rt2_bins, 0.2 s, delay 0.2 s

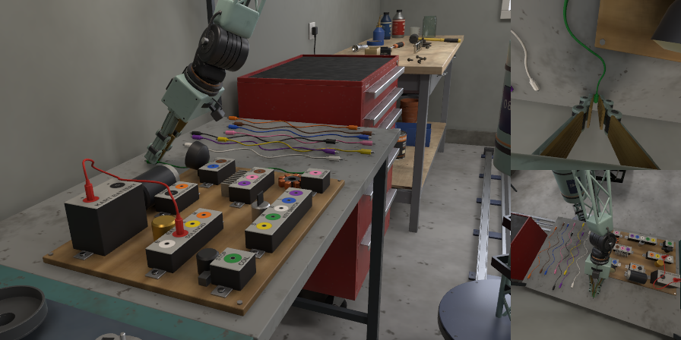R 1045 -154 30, 52 -36 -77, 58 82 0, 11. Base. Camera 1008 1030 397, -17 -92 -34, -98 20 -5

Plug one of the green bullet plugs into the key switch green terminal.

0 120 133 142 133 124 119 254 128 128 128
